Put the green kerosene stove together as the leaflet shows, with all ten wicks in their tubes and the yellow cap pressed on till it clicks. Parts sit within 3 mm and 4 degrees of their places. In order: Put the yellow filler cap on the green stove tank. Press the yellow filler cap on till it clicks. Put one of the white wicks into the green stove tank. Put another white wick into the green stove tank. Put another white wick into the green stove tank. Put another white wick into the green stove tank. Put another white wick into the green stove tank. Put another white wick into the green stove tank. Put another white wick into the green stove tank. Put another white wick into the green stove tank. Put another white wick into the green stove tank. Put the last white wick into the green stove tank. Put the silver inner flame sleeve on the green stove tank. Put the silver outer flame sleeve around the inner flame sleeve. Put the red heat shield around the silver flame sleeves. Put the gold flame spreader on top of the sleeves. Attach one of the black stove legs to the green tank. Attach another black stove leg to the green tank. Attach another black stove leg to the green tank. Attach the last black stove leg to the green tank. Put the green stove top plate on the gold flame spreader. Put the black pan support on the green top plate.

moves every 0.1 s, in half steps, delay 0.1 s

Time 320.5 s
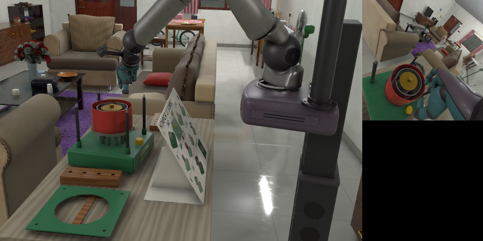C520 R444594579496600505465494594025t516519608i516574608m506543573r490540565l479539559e513487513

R432546372506456506500
R432546372506458506500
R432546372506458506500
R432546372506458504500
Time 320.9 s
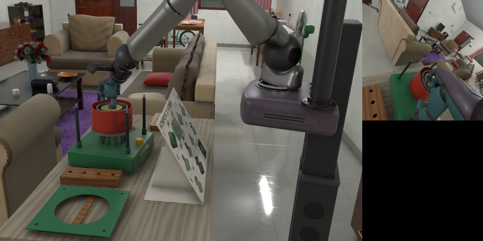C520 R431603556491599508443489581028t516517607i516577608m506544574r490540566l479539559e512496499

R430546372506456504500
R430546372506456506500
R432548372506456506500
R432550372506456506500
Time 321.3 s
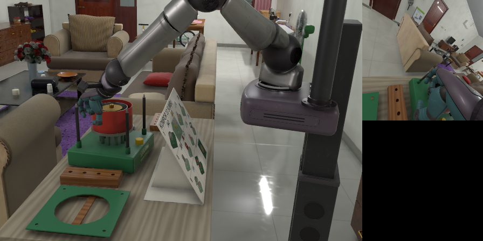C520 R420610536487599508426485565028t516517607i516577608m506544574r490540566l479539559e511505490

R436558378506458506500
R438570384506460506500
R446590398506466504500
R454608412504470504500
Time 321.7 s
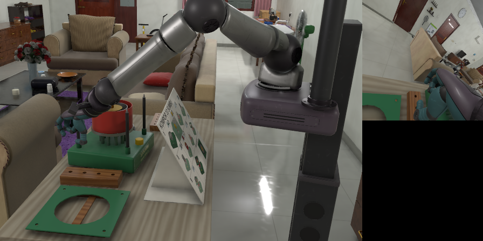C520 R411619520483598509415481549028t516517607i516577608m506544574r490540566l479539559e510514485

R466626434502478502500
R476636450502482502500
R486640470
R494634482500492502500
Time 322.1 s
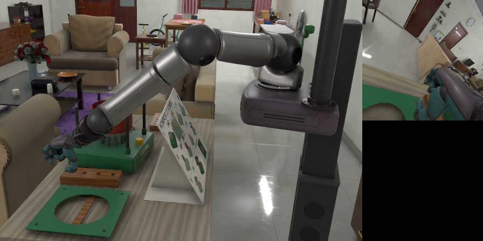C520 R405641508481598509410479538028t516517607i516577608m506544574r490540566l479539559e507539480

R498612490
R502582496
R502548500
hold
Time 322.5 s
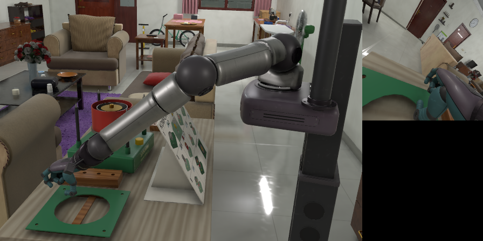C520 R405655507481598508409479536028t516517607i516577608m506544574r490540566l479539559e507552480

R502508502
hold
hold
hold
